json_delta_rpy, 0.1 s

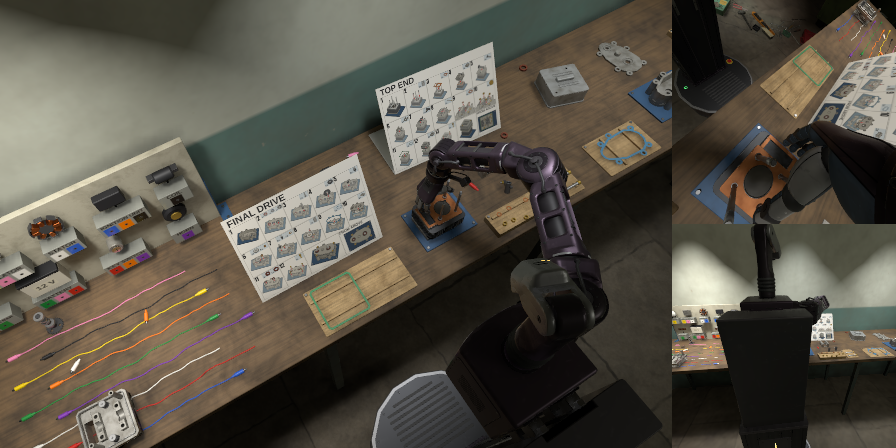R 531 -250 161, -4 -48 -88, -2 88 -48, 78, tips 12 -6 104, 18 85 105, 3 84 105, -11 85 102, -23 82 89. Base. Camera 8 327 1407, 43 -20 -88, -51 -86 -5

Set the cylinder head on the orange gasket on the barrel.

{"arm": {"position": {"x": 0.3, "y": 2.0, "z": 21.0}}}
